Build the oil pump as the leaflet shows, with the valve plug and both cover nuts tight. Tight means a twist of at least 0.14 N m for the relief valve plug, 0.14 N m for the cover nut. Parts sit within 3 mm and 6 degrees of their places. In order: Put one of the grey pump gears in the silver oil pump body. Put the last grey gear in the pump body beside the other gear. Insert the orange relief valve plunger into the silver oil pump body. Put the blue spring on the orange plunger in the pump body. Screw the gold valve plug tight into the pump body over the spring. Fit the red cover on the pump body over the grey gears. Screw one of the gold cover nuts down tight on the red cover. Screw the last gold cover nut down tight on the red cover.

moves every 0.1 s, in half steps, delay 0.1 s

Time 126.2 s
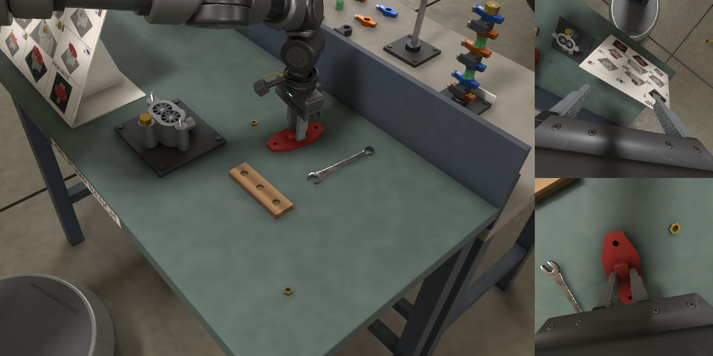C546 R520697477500600500448500585021e483597439 L391593525500600500415500552110e326501514

R452464502500458500500e519454463
R425464506500442500500
R409464507500432500500
R399462508500426500500
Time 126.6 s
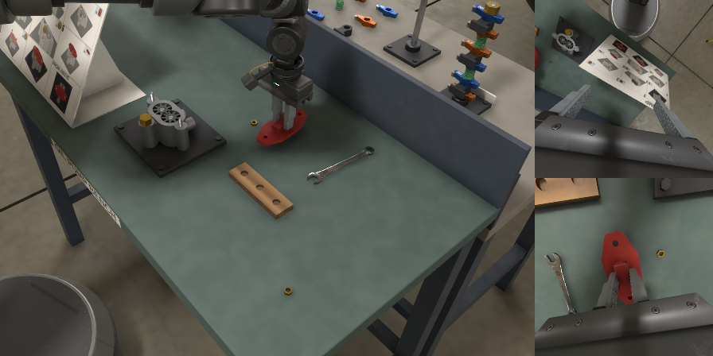C546 R508690478500600500421500562021e487587431 L391593525500600500415500552110e326501514

R397464508500424502500
R399466508500424502500e504468494
R399466506500422502500e502468500
R397464506500422500500e501466510
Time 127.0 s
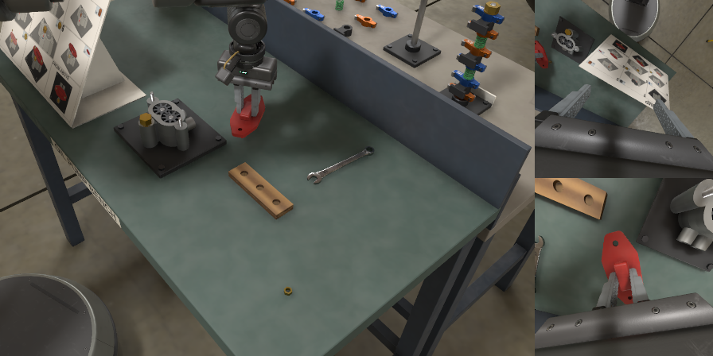C546 R489683479500600500401500516021e488580428 L391593525500600500415500552110e326501514

R397464508500424500500
R397464510500424500500
R401466509500426502500
R409468507498432502500
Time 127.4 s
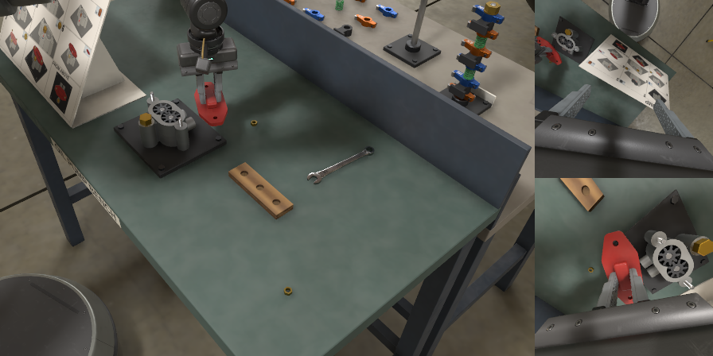C546 R472677481500600501404501471021e488576430 L391593525500600500415500552110e326501514

R423472506500442500500
R446480504500460500500
R466488501500476500500
R484494501500488500500
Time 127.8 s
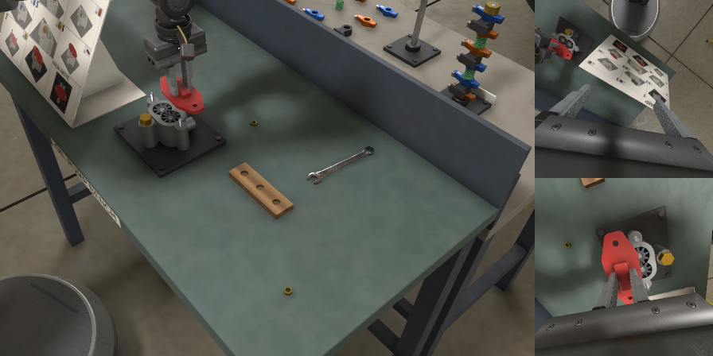C546 R458673482500600500421500439021e486573436 L391593525500600500415500552110e326501514

R492496501500494500500
hold
hold
hold
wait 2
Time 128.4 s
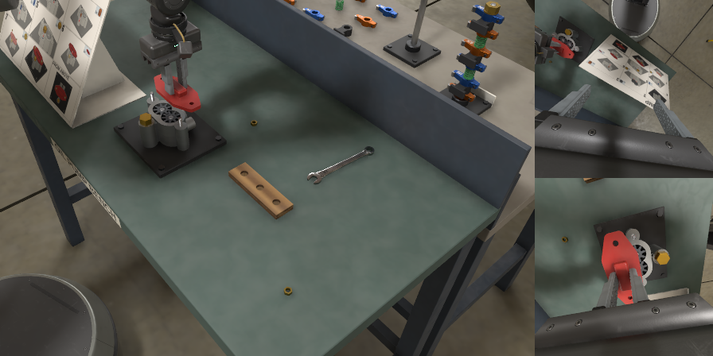C546 R457672482500600500422500437021e486573437 L391593525500600500415500552110e326501514

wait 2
R489502491
R477506482e500502500
R472506476e500500500
R473504480
